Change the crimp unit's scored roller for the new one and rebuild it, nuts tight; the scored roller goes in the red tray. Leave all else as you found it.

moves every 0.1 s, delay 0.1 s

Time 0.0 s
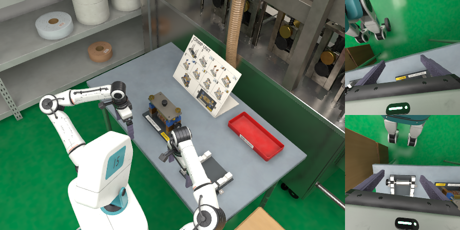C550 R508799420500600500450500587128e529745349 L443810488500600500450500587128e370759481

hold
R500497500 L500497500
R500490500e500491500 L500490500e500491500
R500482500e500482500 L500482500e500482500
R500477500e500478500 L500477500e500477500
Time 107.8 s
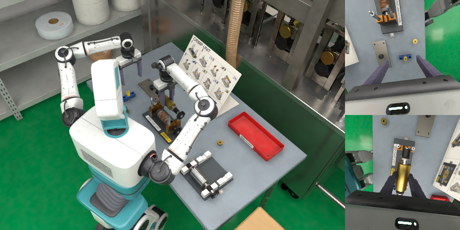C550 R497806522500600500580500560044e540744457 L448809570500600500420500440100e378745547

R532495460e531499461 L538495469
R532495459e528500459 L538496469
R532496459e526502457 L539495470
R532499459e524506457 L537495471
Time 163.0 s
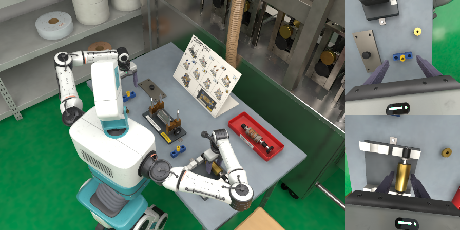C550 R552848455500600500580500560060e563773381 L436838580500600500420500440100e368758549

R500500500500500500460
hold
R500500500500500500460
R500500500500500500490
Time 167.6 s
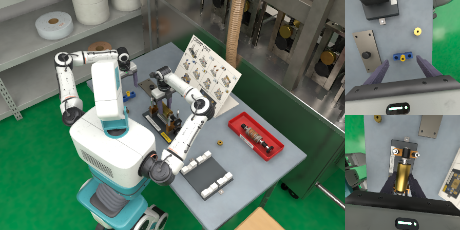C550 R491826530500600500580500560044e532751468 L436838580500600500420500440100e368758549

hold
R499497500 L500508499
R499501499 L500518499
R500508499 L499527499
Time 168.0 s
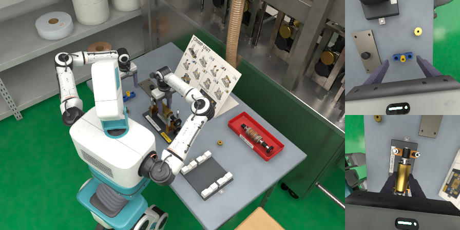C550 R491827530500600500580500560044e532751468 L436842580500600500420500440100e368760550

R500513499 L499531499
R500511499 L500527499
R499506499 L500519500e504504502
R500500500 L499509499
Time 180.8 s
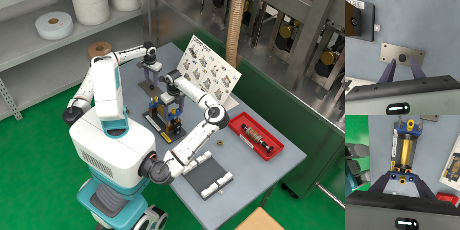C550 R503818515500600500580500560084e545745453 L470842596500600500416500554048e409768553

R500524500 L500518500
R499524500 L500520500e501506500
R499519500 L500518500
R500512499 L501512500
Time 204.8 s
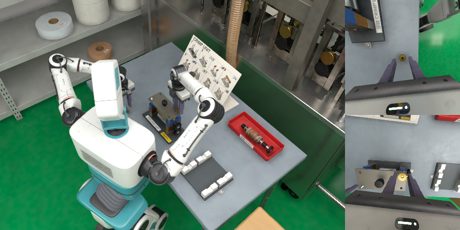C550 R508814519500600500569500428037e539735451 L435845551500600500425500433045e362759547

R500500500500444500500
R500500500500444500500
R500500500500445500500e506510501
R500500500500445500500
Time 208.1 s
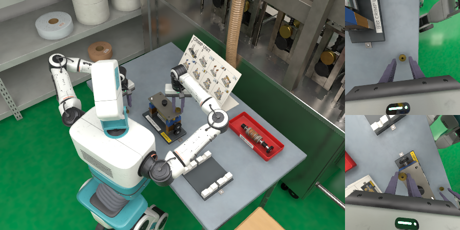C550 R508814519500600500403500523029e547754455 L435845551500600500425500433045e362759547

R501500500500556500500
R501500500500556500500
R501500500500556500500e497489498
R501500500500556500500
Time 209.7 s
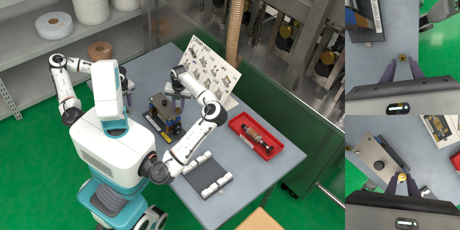C550 R508814519500600500591500458029e540737451 L435845551500600500425500433045e362759547

R500499499500556500500
R500499499500555500500
R500499499500555500500
R500499500500556500500e486485498
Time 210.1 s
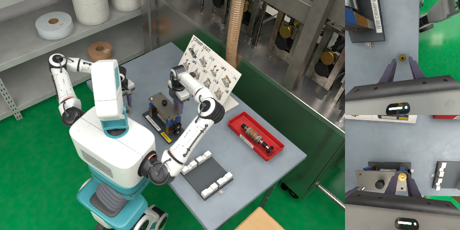C550 R508814519500600500530500405029e536731451 L435845551500600500425500433045e362758547

R500499500500556500500
R500499500500556500500
R500499500500556500500
R500499500500543500500
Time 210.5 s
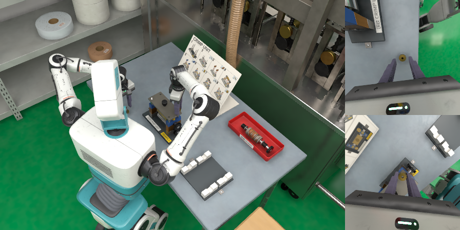C550 R508814519500600500449500414029e529725450 L435845551500600500425500433045e362758547

R500499500500521500500
hold
hold
R500499500500500500510
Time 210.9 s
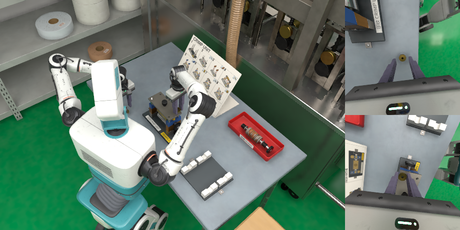C550 R508814519500600500426500432029e528724450 L435845551500600500425500433045e362758547

R500499500500500500508
hold
hold
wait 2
R500500500500496500500
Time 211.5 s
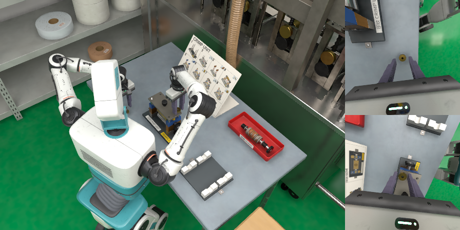C550 R508814519500600500426500432037e528724450 L435845551500600500425500433045e362758547

R500500500500476500500
R500501500500456500500
R500501500500446500500
R500500500500444500500
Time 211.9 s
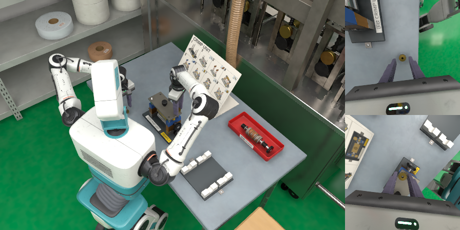C550 R508814519500600500472500404037e533728450 L435845551500600500425500433045e362759547

R500500500500444500500e511511501
R500500500500445500500
R500500500500445500500
R500500500500444500500
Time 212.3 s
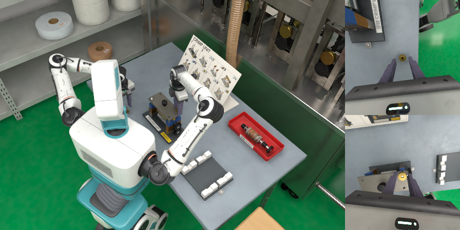C550 R508814519500600500553500415037e538734451 L435845551500600500425500433045e362758547

R500500500500444500500
R500500500500444500500
R500500500500445500500e507511501
R500501500500445500500
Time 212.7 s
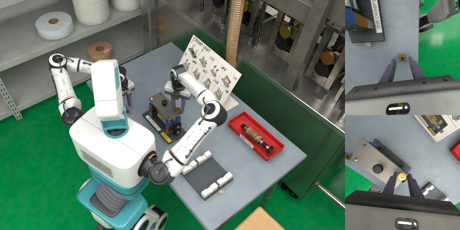C550 R508814519500600500598500482037e542739452 L435845551500600500425500433045e362759547

R500500500500444500500
R500500500500444500500
R500500500500444500500e505509501
R500500500500444500500
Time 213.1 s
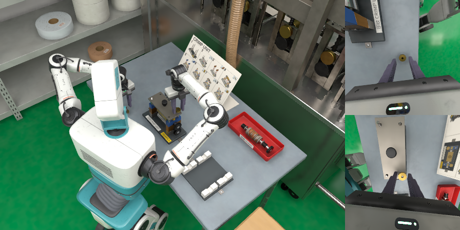C550 R508814519500600500579500561037e544744453 L435845551500600500425500433045e362759547

R500500500500445500500
R500500500500445500500
R500501500500444500500
R500501500500444500500e502507502
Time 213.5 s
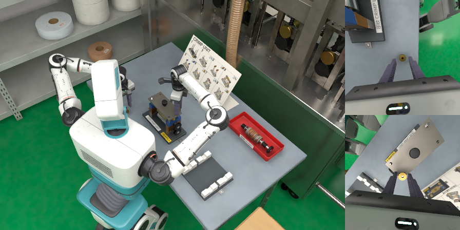C550 R508814519500600500508500600037e546749454 L435845551500600500425500433045e362759547

R500500500500444500500
R500499500500444499500
R500500500500445499500
R500500500500445500500
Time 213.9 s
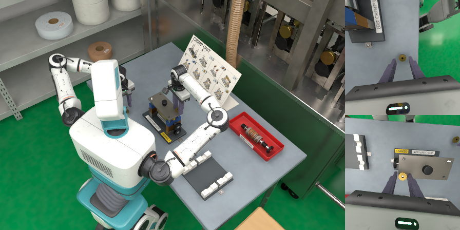C550 R508813519500600501431500573037e547753455 L435845551500600500425500433045e362759547

R500500500499444500500
R500500500500444500500e500505503
R499501500500444500500
R500500500500448500500
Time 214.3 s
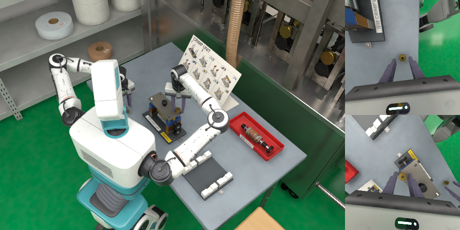C550 R508814519500600500400500498037e548756455 L435845551500600500425500433045e362758547

R500500500500468499500
R500500500500488499500
R499500500500498500500
R500500500500500500463
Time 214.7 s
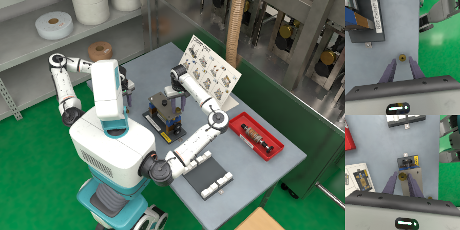C550 R508814519500600500405500469037e548757456 L435845551500600500425500433045e362758547

hold
hold
hold
hold
hold
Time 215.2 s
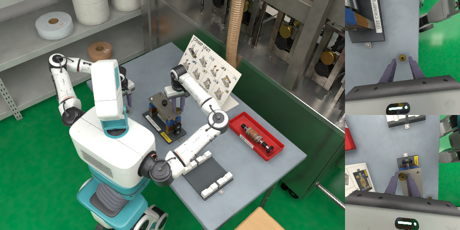C550 R508814519500600500405500469029e548757456 L435845551500600500425500433045e362758547

R500500500500504500500
R500500500500524500500
R500500500500544500500
R500500500500554500500e499491497
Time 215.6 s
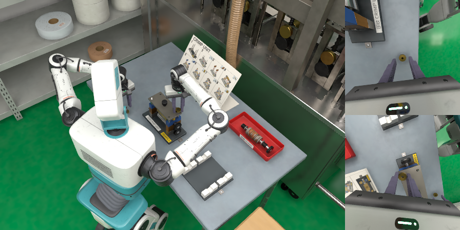C550 R508814519500600500400500502029e548756456 L435845551500600500425500433045e362758547

R500500500500556500500
R500500500500556500500
R500500500500555500500
R501500500500555500500e498490497
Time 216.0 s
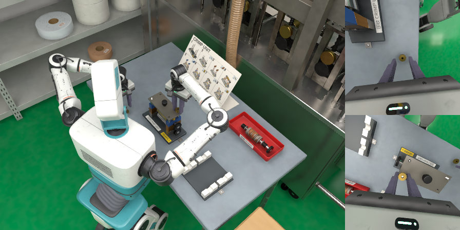C550 R508814519500600500434500575029e547753455 L435845551500600500425500433045e362758547

R501500500500556500500
R501500500500556500500
R501500500501556500500
R501500500500556500500e497489496
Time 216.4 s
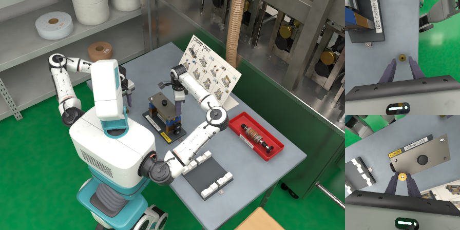C550 R508814519500600500512500599029e546749454 L435845551500600500425500433045e362758547

R501500500500556500500
R501499500500556500500
R501499500500556500500
R501499499500556500500
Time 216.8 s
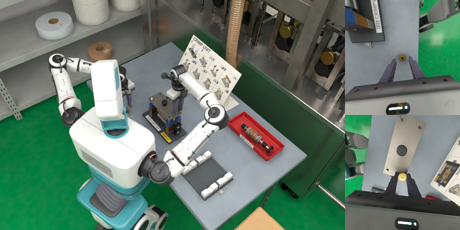C550 R508814519500600500582500558029e544745453 L435845551500600500425500433045e362759547

R501499499500556500500e494486497
R500499499500556500500
R500499499500556500500
R500499499500556500500
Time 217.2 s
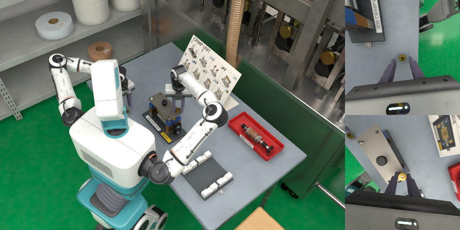C550 R508814519500600500597500478029e542739452 L435845551500600500425500433045e362758547

R500499499500556500500e491486498
R500499499500555500500
R500499499500555500500
R500499499500556500500
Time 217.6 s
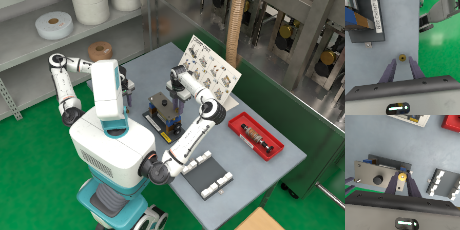C550 R508814519500600500540500408029e538734451 L435845551500600500425500433045e362758547

R500499500500556500500e487485498
R500499500500556500500
R500499500500556500500
R500499500500556500500
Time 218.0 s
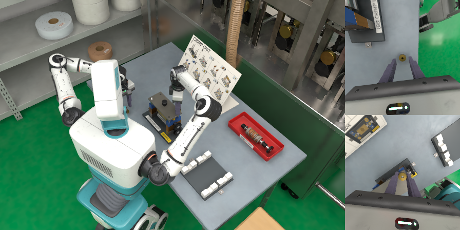C550 R508814519500600500458500409029e533728450 L435845551500600500425500433045e362759547

R500499500500552500500
R500499500500532500500
R500499500500511500500
hold
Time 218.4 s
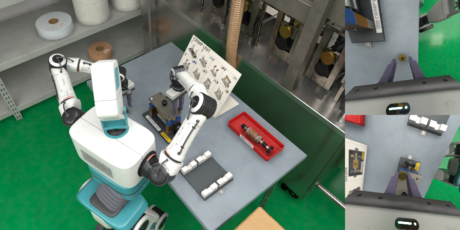C550 R508814519500600500427500432029e529725450 L435845551500600500425500433045e362759547

R500499500500500500500
R500499500500500500510
R500499500500500500508
hold
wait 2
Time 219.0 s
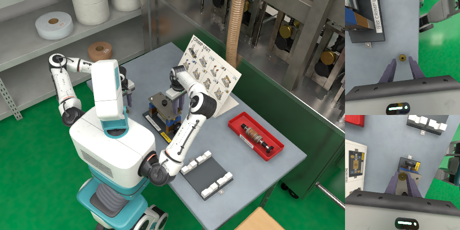C550 R508814519500600500427500432039e529725450 L435845551500600500425500433045e362758547

hold
R500500500500496500500
R500500500500477500500
R500500500500456500500
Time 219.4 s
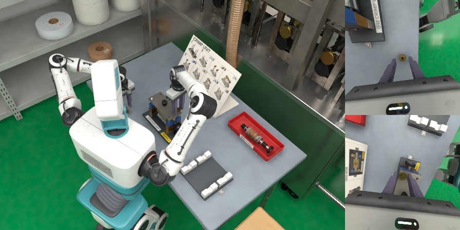C550 R508813519500600500437500422037e530726450 L435845551500600500425500433045e362759547

R500501500500447500500e513512501
R500501500500445500500
R500500500500444500500
R501500500500445500500
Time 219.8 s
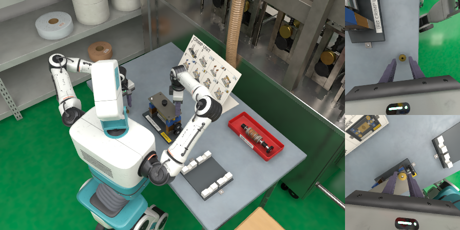C550 R508814519500600500514500401037e536731451 L435845551500600500425500433045e362759547

R500500500500445500500
R500500500500445500500
R500500500500445500500e507510502
R500500500500445500500
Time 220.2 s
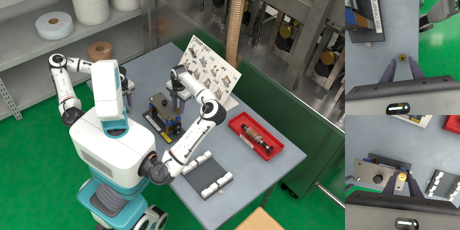C550 R508814519500600500582500443037e540737452 L435845551500600500425500433045e362759547

R500500500500445500500
R500500500500444500500
R500500500500444500500
R500500500500449500500
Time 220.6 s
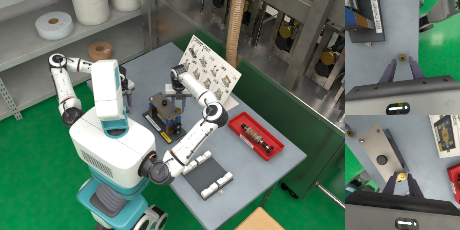C550 R508814519500600500597500522037e543743453 L435845551500600500425500433045e362759547

R500500500500468500500e502504500
R500500500500488500500
hold
R500500500500500500463
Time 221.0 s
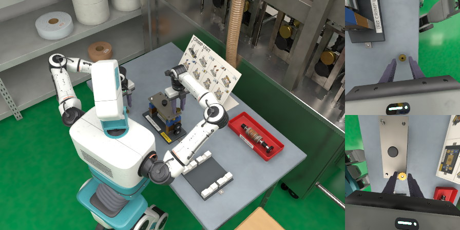C550 R508814519500600500587500549037e544744453 L435845551500600500425500433045e362759547

hold
hold
hold
R500500500500504500500
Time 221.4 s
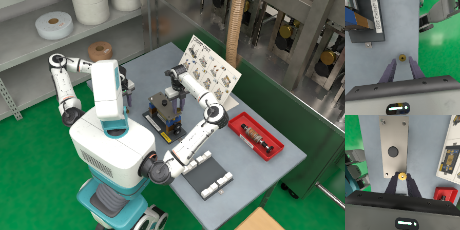C550 R508814519500600500587500549029e544744453 L435845551500600500425500433045e362759547

R500500500500521500500
R500500500500538500500
R500500500500546500500
R500500500500548500500
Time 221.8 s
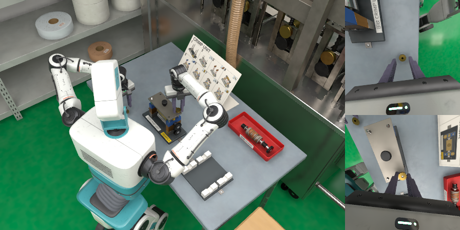C550 R508814519500600500600500504029e543742452 L435845551500600500425500433045e362759547

R500500500500548500500e493487497
R500500500500548500500
R501500500500548500500
R501500500500548500500
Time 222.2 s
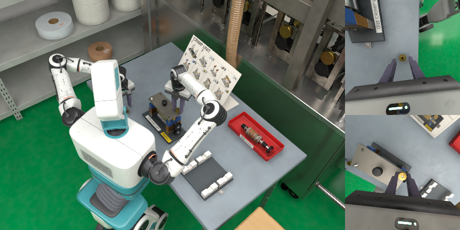C550 R508814519500600500578500437029e540737451 L435845551500600500425500433045e362759547

R501500500500548500500
R501500500500548500500
R501500500500548500500e489486498
R501500500500546500500
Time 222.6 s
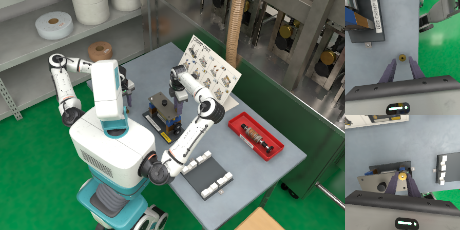C550 R508814519499600500517500402029e536732451 L435845551500600500425500433045e362759547

R501500500500540499500
R500500500500534499500
R500500500500532500500
R500500500500530500500
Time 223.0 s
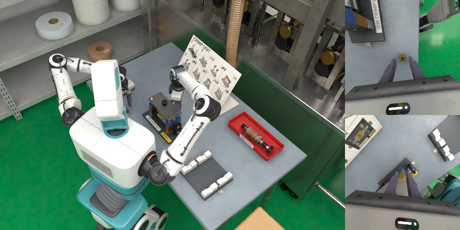C550 R508814519500600500465500406029e533728450 L435845551500600500425500433045e362759547

R500500500500519500500
hold
hold
R500500500500501500500
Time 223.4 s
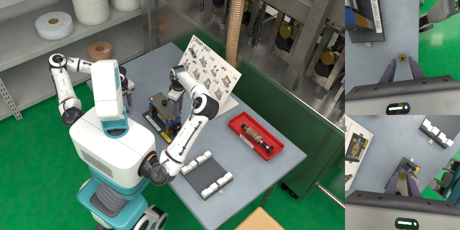C550 R508814519500600500450500413029e531727450 L435845551500600500425500433045e362759547

hold
L500503500
L501507500
L501513499
L501517499
L500518499
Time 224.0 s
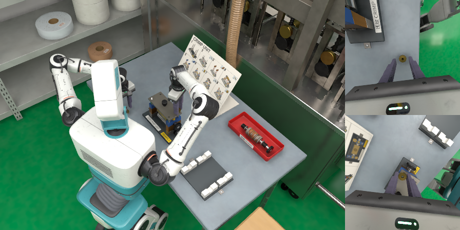C550 R508814519500600500450500413029e531727450 L435849551500600500425500433045e363760548

L500514500e503511503
L500509500
hold
hold
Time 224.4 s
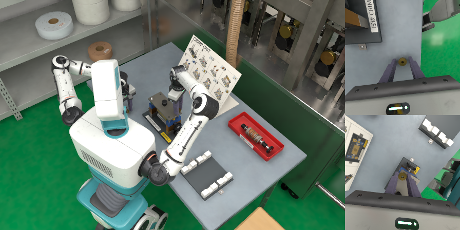C550 R508814519500600500450500413029e531727450 L435855551500600500425500433045e364763549

hold
R500500500500500500517 L500500500500500500460
L500500500500500500460
L500500500500500500460
hold
L500500500500500500463
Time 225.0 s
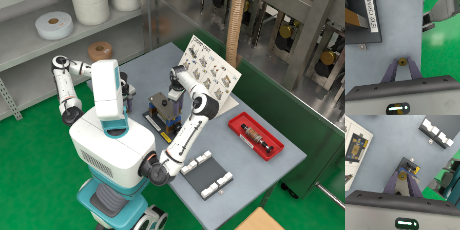C550 R508814519500600500450500413046e531727450 L435855550500600500425500433029e364763549

hold
R500495500 L500496500
R500487500 L500488500
R502481497 L504477499500498500500
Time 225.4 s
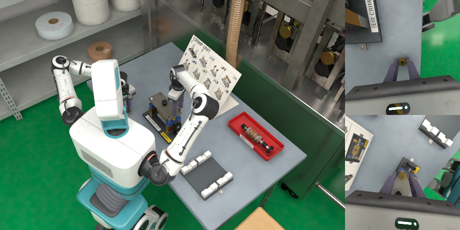C550 R508811519500600500450500413046e531726450 L435853551500600500425500433029e363763548

R504479491 L512468497500495500500
R509483481 L520464495500493501500
R515491469 L526461494500491501500
R520497460 L529460494500490500500e525476500
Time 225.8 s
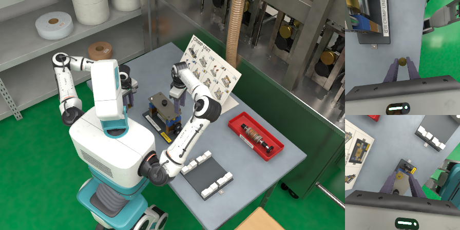C550 R512804511500600500450501413046e534722440 L443837549500600500433500426029e369756549

R521499456 L529459493500490500500
R521499456 L528459493500490500500
R520499458e523508459 L528460493500490499500
R516499465e520511467 L526464494500490499500
